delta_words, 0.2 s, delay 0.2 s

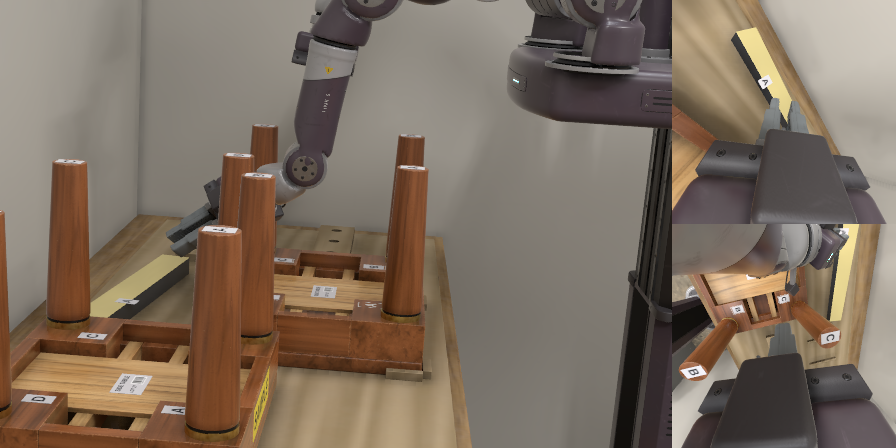R -23 230 1736, -16 98 -10, -99 -15 7, 0. L -209 417 1629, -81 58 1, -41 -59 70, 15. Base. Camera 1391, 1 22 97, 100 -6 0

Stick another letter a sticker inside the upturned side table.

R right 74 down 28 near 21 tipnear 2 tipleft 2 L left 31 down 48 near 24 tipaway 24 ccw 19 tipright 6 B500500500
